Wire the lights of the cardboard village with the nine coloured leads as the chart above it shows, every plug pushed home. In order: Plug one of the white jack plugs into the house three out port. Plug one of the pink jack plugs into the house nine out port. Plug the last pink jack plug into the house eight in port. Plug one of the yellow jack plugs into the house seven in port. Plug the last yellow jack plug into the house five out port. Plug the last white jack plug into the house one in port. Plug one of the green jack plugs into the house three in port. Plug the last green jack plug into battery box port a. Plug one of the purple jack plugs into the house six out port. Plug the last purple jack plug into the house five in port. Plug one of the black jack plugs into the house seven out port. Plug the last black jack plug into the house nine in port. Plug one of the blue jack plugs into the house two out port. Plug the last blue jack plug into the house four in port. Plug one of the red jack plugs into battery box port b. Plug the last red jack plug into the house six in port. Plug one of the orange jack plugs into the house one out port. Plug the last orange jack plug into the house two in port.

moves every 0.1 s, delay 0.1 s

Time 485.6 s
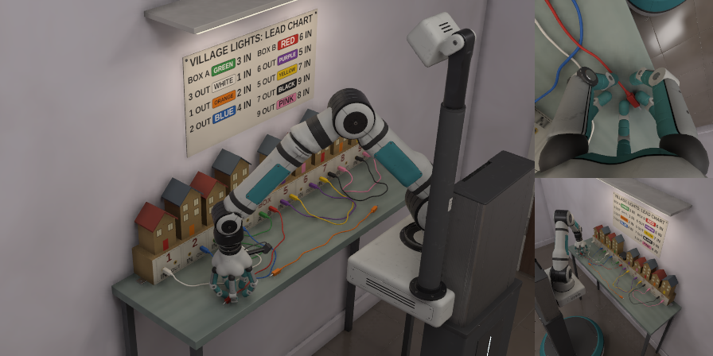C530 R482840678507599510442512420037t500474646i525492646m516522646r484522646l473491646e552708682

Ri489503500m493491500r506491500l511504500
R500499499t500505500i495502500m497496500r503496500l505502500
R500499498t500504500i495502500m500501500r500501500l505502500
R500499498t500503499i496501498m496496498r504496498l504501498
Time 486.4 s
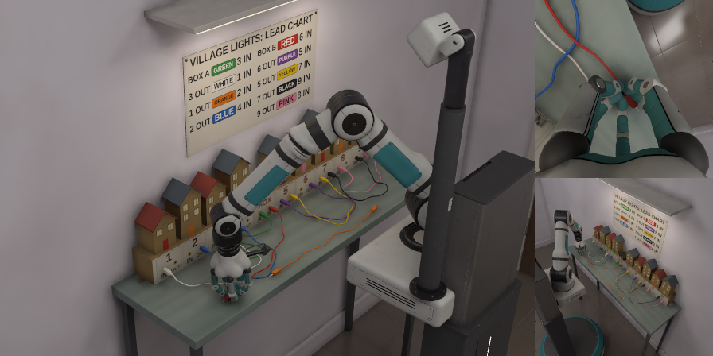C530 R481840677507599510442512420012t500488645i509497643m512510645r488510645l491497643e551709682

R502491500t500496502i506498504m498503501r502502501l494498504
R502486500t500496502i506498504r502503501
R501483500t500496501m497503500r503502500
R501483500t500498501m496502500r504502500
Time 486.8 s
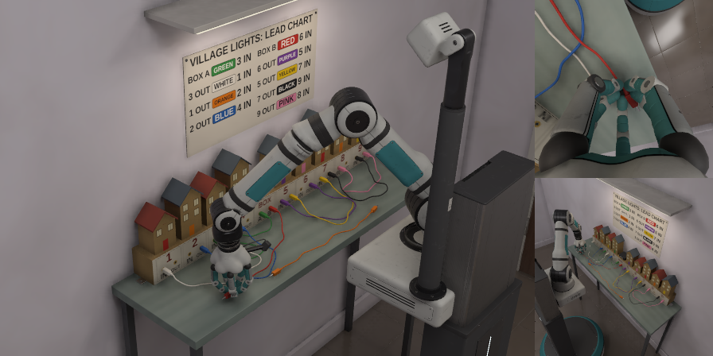C530 R481836677507599510442512420018t500485646i514495646m513512647r488513647l486495646e553707682

R501488500m495501500r505501500
hold
Rt500501500m494500499r506499499
Rm494499498r506499498
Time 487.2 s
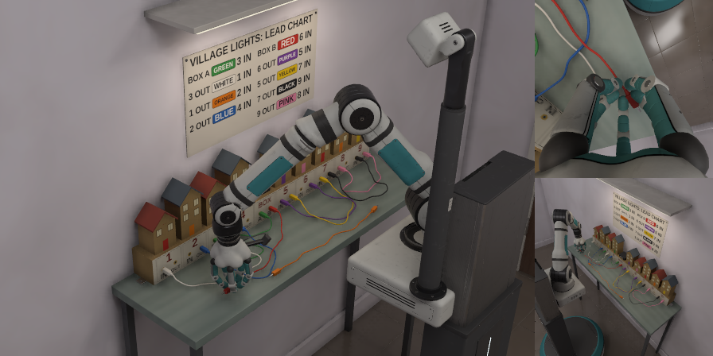C530 R481832677507599510442512420021t500483647i515495647m512515648r488515648l485495646e556706682

Rm493499497
R501499502r507498497
R500496510500501500500m493499497r507498497
R499491521500503500500m492498497r508498497
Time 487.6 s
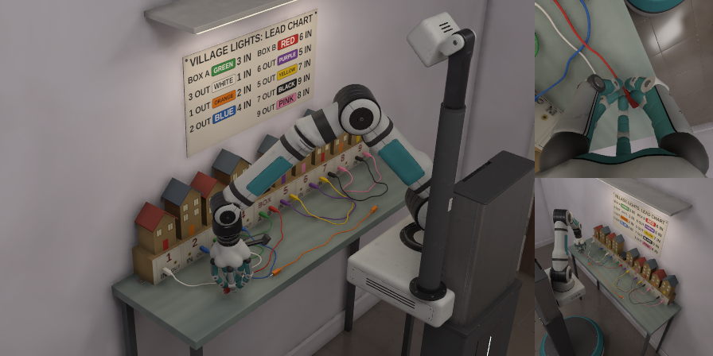C530 R481832678507599510441512420019t500484647i515495647m512514647r488514648l485495646e555706682

R498486535500504501500r508498496
R497483545500505501500m491498497
R497481550500505501500r509498496
R497481550500505500500m490498497
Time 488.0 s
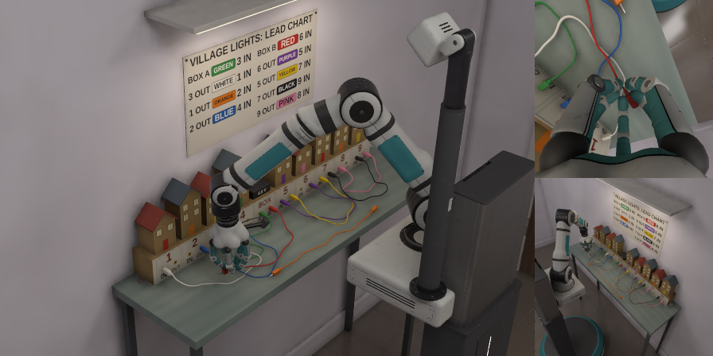C530 R479826694507599509436512424019t500484647i515495647m512514647r488514647l485495646e557704688

R502483550500507501500
R509486550501509501500m490498496r510498496
R520491548501512501500m489498496
R529496545500515501500r511497496
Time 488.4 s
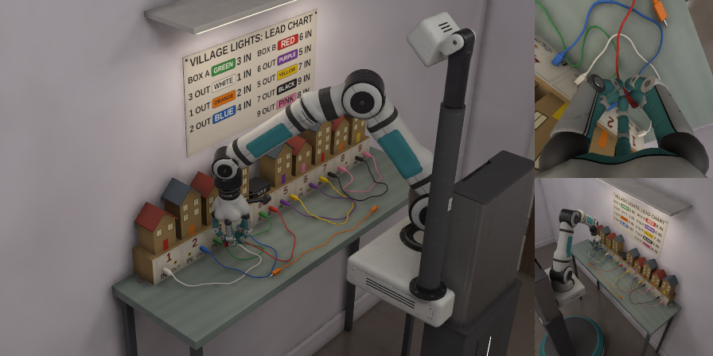C530 R481820716507599508428511432018t500484647i515495647m511513647r488514647l485495646e561702696

R534499542500516502500m489498496
R536501541500516501500
R537501540501516501500m488498496r512497496
R537501540501516501500
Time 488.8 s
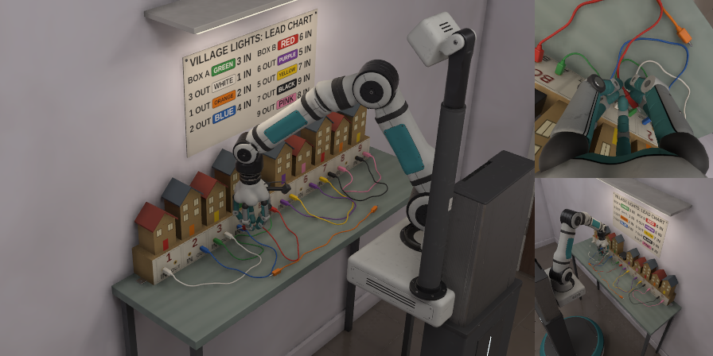C530 R495820734507600506413509451018t500484647i515495647m511513647r488514647l485495646e568698703

R537501540500516501500m488498495
R537502540500516501500m487497495r513497495
R536501540500516502500
R537501540500516501500
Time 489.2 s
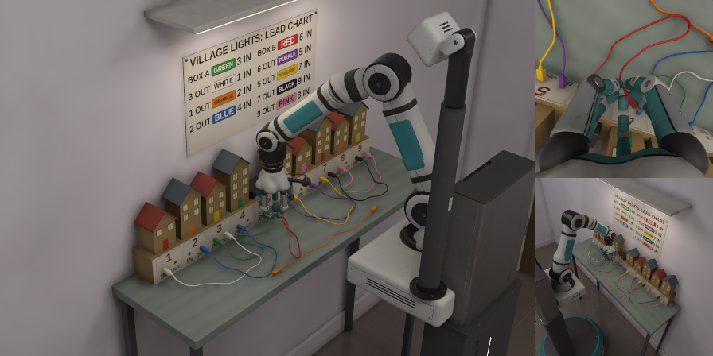C530 R511821751506600504404507473018t500484647i515495647m511513647r489513647l485495646e576696708

R537501540501517501500m486497495r514497495
R537502540501517501500
R537502540500517501500m486497494r514497494
R536504540500519501500m485497494r515497494
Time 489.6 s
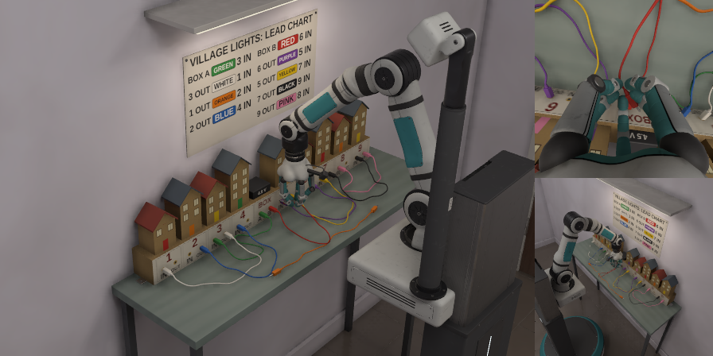C530 R526822769504600502400504498018t500484647i515495647m511513647r489513647l485495646e582695713

R532508538501524502500
R528513534501529502500m485498494
R523516529500531502500r515497494
R518517525500531503500m484498493r516497493
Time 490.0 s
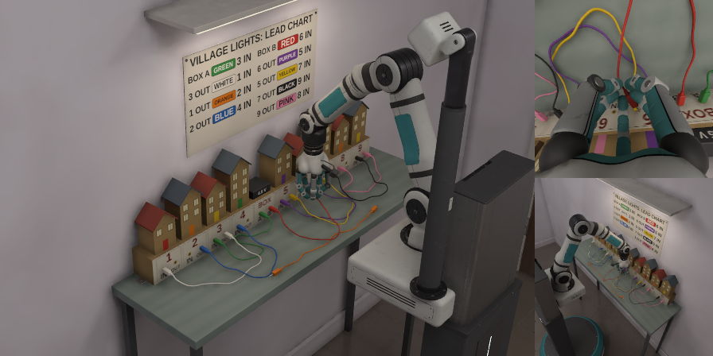C530 R539827785502600501407502536017t500484647i515495647m511513647r489513647l485495646e584697721

R511516520500526503500
R506514515500518501500
R500511511501509500500m483498493
R496507507501503500500r517498493
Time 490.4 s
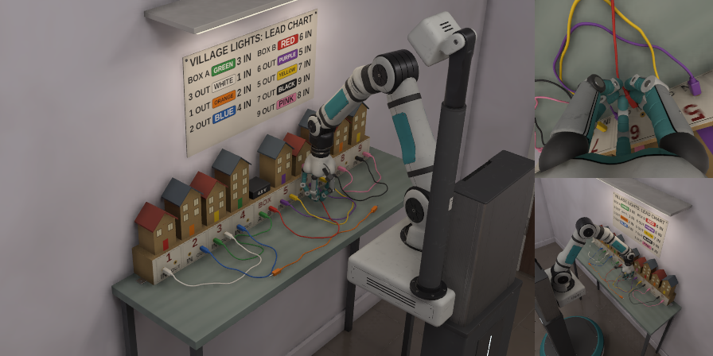C530 R543834793500600500424500565017t500484647i515495647m511513647r489513647l485495646e584701730

R497503503
hold
Rm482498493
Rr518498493
hold
R499500500501500502500m481498493r518498492
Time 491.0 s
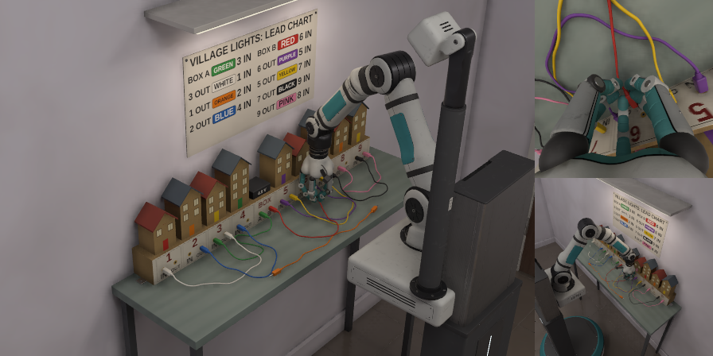C530 R542835794500600501425499566017t500484647i515495647m511513647r489513647l485495646e582703732

R498501501502500503500
R498501502503500503500r519498492
R498501502503500503500
R499501501m480497492
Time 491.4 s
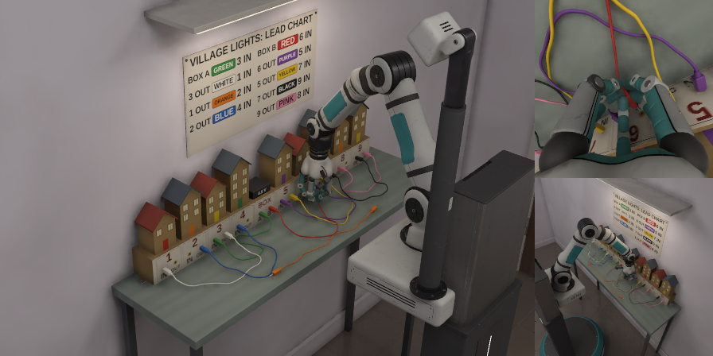C530 R541836795496600503425495566018t500484647i515495647m511513647r489513647l485495646e583702731

R499500501r520497492
R498499502
hold
R499499501m479497492
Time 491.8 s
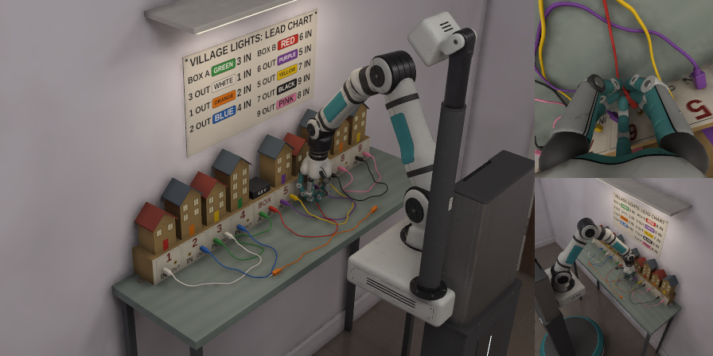C530 R539836796495600505425493566018t500484647i515495647m511513647r489513647l485495646e582703732

R499499501r521497492
Rm479497491
Rr521497491
R500499500r522497491
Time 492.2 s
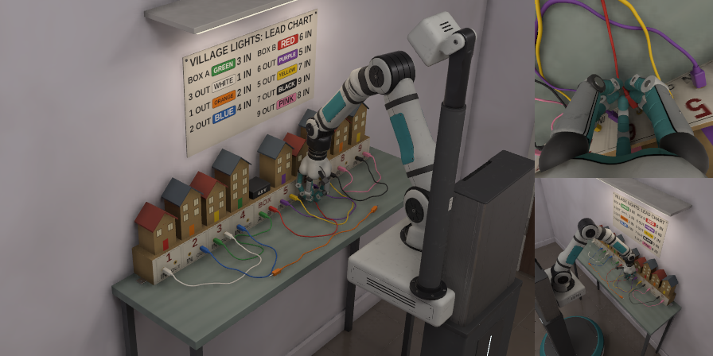C530 R539836796495600504425493566017t500484647i515495647m511513647r489513647l485495646e582703732

Rm478497491
hold
Rm478497490r522497490
hold
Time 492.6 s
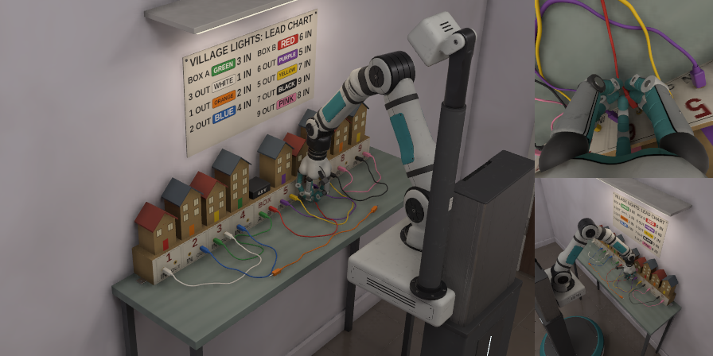C530 R539836796495600504425493566017t500484647i515495647m511513647r489513647l485495646e582703732

R500497501r523497490
R500496501500500501500
R500495500m477498490r523498490
R500494500
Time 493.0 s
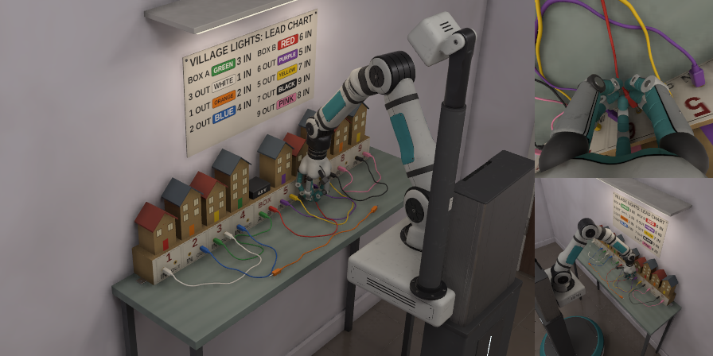C530 R539836796495600504425493566017t500484647i515495647m511513647r489513647l485495646e582703732

R500493501r524498490
R500494501502500501500
R500496501503500502500
R499498501503500504500r524498489
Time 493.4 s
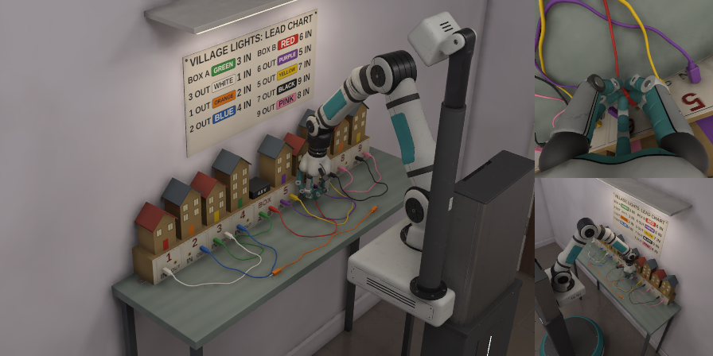C530 R539834797494600505425492566017t500484647i515495647m511513647r489513647l485495646e583702731

R498499502504500505500m476498489r525498489
R497499503506500507500t500500499
R496499504508500508500r525499489
R497500504508500509500
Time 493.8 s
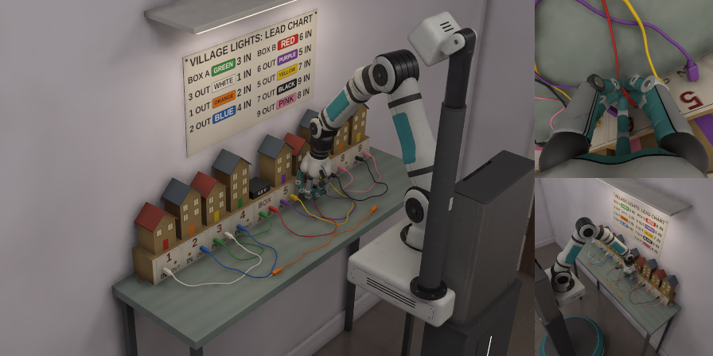C530 R538834797488599510426484565017t500483647i515495647m510512646r489512647l485495646e584701729

R496499505508500509500m476500490r526501490
R495498506508500508500
R494497506507500507500m475502491r526503491
R494496506505500505500t500502500m475503492
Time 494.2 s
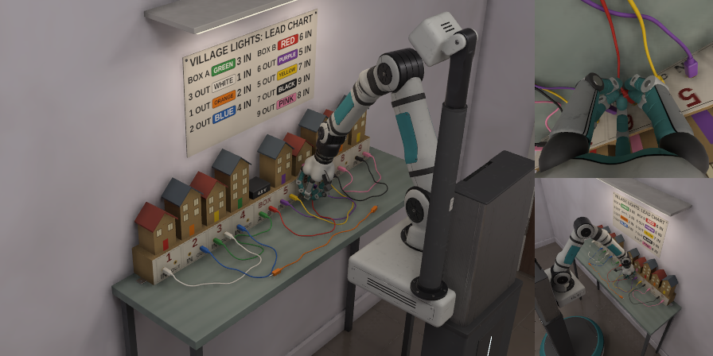C530 R537835798477595520429470563015t500482646i515495647m510510645r489509645l485495646e586699728

R494496507504500503500m475504492r527505492
R494496507503500503500t500503500m475505492r527506492
Rm475506492r527507491
Rm475507492r527508491
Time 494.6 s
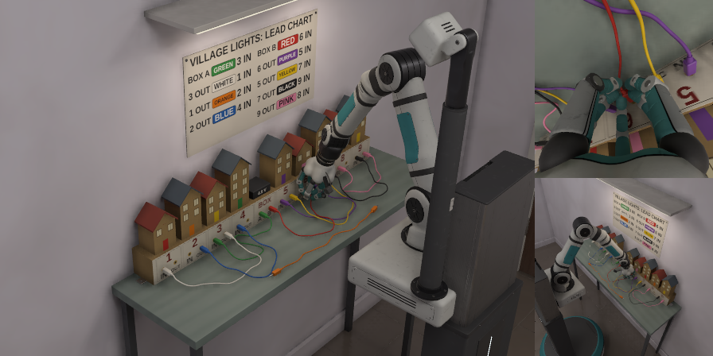C530 R537835798473593523430464562014t500482647i515495647m510509645r489508645l485495647e587699727

Rt500503499r528508492
Rt500503499m474508493r528509492
Rm474509493
Rt500504499r529510492
R494495507m474510493r529511492
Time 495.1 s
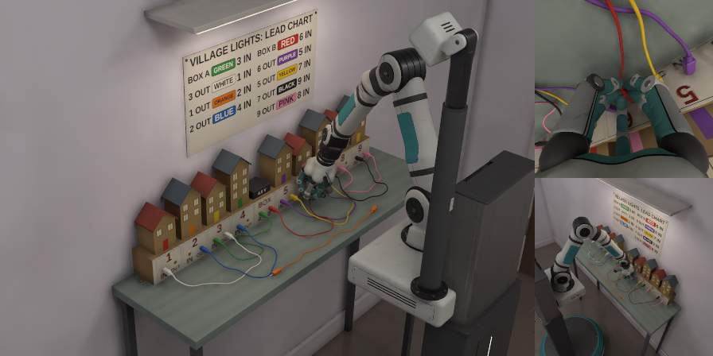C530 R536835798473593523430464562014t500483647i515495647m510510646r489509646l485495647e587699727

Rr529512492
R495497507t500504498m474509492r530512491
R496499506
R495501506
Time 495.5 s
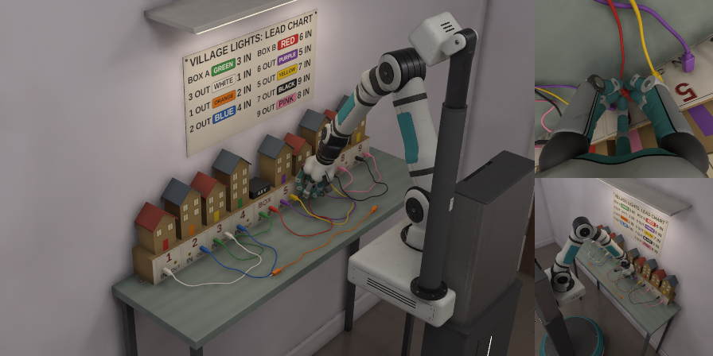C530 R536834799472593524430464562017t500484647i515495647m510514647r488512647l485495647e587699727

hold
R494498505
R494497505r531509491
R494497505m474506492
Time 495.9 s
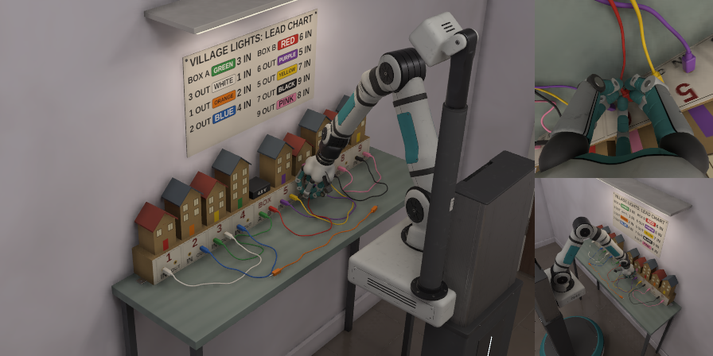C530 R536834799472593524430463562017t500484647i515495647m510514647r488512646l485495647e587699727

hold
hold
R500498500t500500498i503499499m475508491r529512490l498499500
R506499495t500496498i506498500m478511492r527515491l494498500
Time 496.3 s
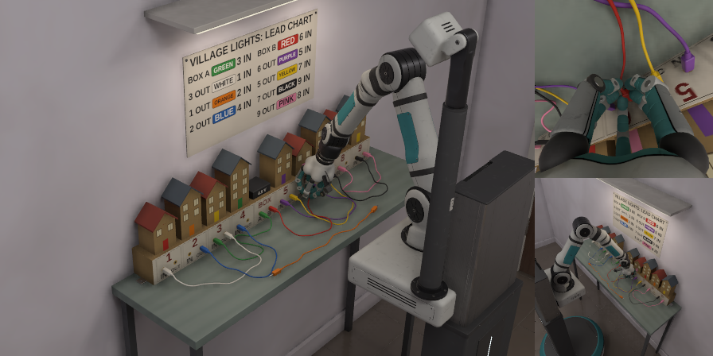C530 R536834799472593524430463562017t500484647i515495647m510514647r488512647l485495647e587699727

R507499493t500491499i509497500m480514492r524517490l491497500
R507499493t500486500i511497500m484513491r521517490l489497500
R506497494t500487501i511496500m485514490r518516490l489496500
R505493494t500491501i509497500m489509491r519514490l491497500
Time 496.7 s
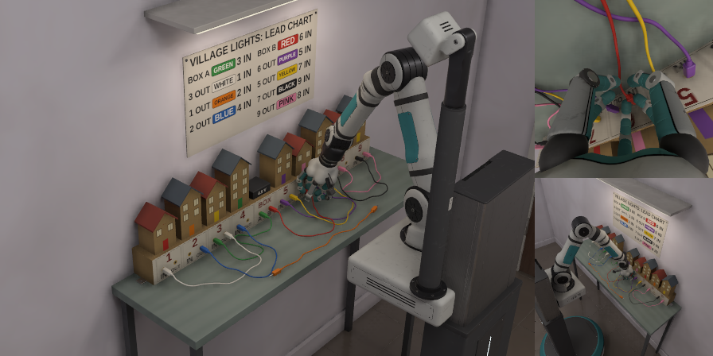C530 R538835796472593524431463562040t500475645i523493646m510528647r488527647l477493646e588697725

R504487494m490505493r518510491
R502484493m500497499r508502496
R499481491m509491503r492492503
R497480490m511490504r487489504
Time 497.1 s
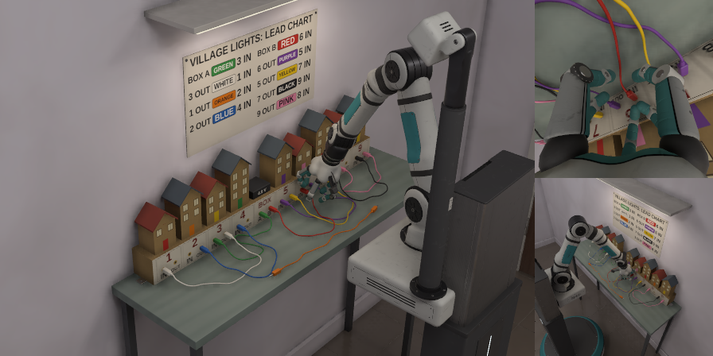C530 R540831794472593525431462561059t500467646i531490647m508538642r496540641l469490646e591695721

R498487493m509493503r488491504
R500495497m505496502r493495502
Rr495496501
hold
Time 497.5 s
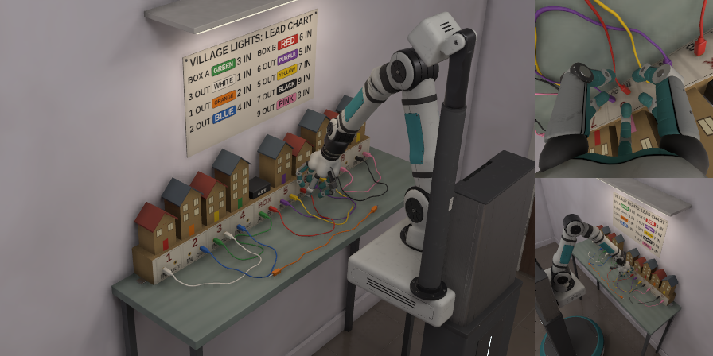C530 R539825791472593525431462561051t500467646i532490647m519528646r484530646l468490646e593693716

R500499498500499499500
R497498488500494497500
R493497476501488494500
R490496462501481490500
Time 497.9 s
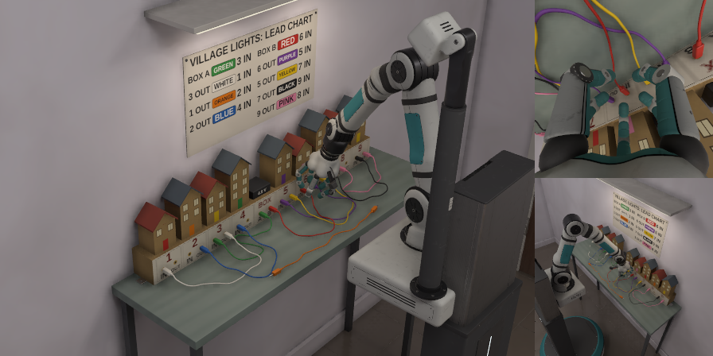C530 R538825789473593524427464559051t500467646i532490647m520527647r480527646l468490646e593693715

R486495451501476487500
R484495445500473486500
R484496445500473485500
R484498445500473485500
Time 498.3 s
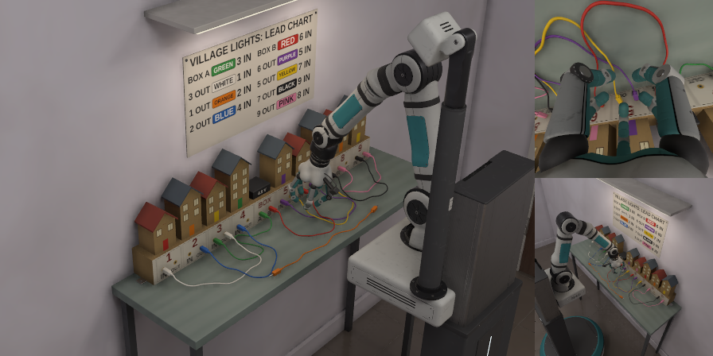C530 R532824769483597518407478530051t500466646i532490647m520527647r480527646l468490646e593690707

R484499445500473486500
R484500445500472486500
R484500444500472485500
R483502444500473485500
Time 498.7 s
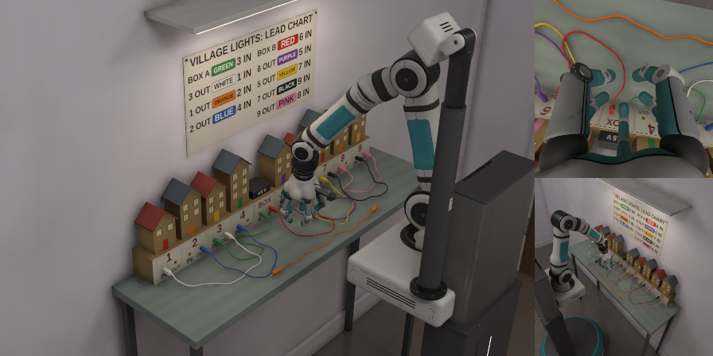C530 R526823746498599516401500490051t500466646i532490647m520527647r480527646l468490646e590690700

R484505444499473485500
R484507445499473486500
R485509447499474486500
R488509457499479489500
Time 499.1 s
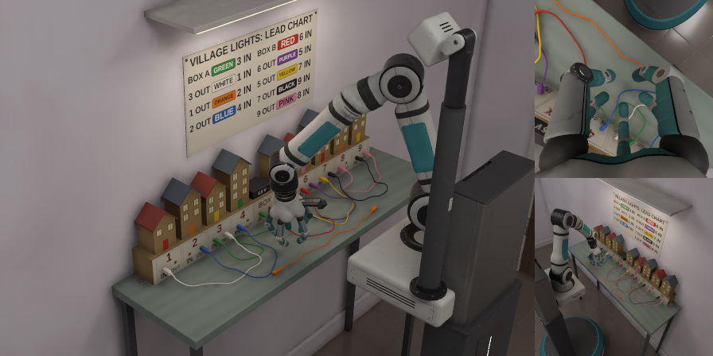C530 R519825722513597519415521451051t500466646i532490647m520527647r480527646l468490646e581692695

R491507468499485492500
R495504479499490495500
R498503487499494497500
R499501494500497498500
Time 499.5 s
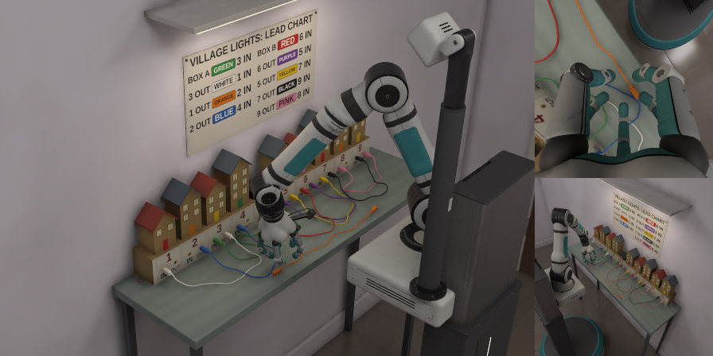C530 R514828707521595524434532432051t500466646i532490647m520527647r480527646l468490646e572695690

hold
hold
hold
R502500501496501504500
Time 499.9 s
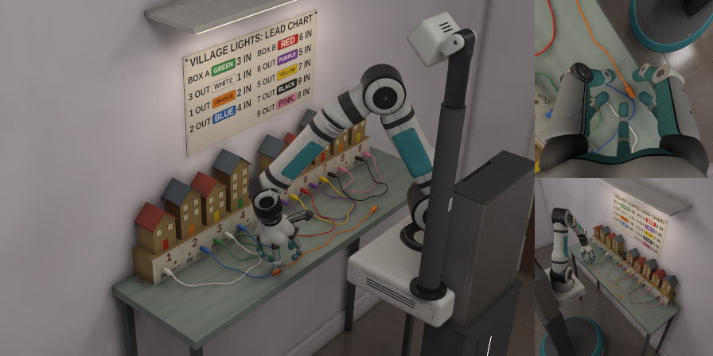C530 R514829705522594525436533431051t500466646i532490647m520527647r480527646l468490646e571696690

R502500502492501507500
R503500502491501508500
R502500502492501508500
R501500501494501507500
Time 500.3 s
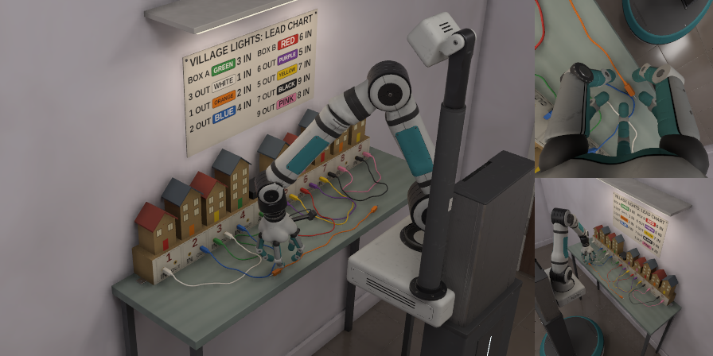C530 R514829706515598516433522429051t500466646i532490647m520527647r480527646l468490646e575694692

R501500501496501505500
hold
hold
hold
